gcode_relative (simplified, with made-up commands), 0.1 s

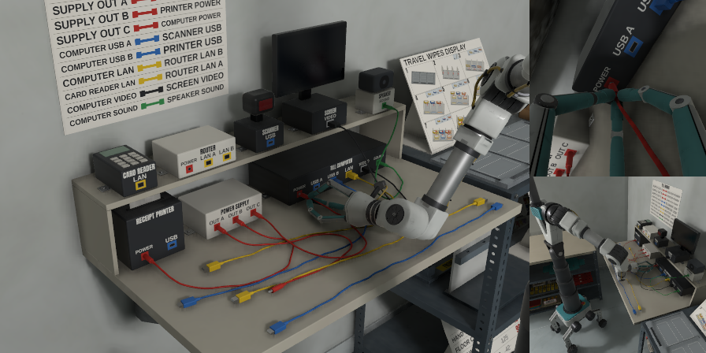R 547 -525 876, 87 -44 -22, -20 10 -98, 2, tips 0 -10 200, 6 2 200, -6 2 200. Base. Camera 107 860 1621, 35 -84 -42, -93 -38 -1

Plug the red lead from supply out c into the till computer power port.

G91 G1 X0.0 Y0.0 Z0.0 A0.0 B0.0 C0.0 S0.4
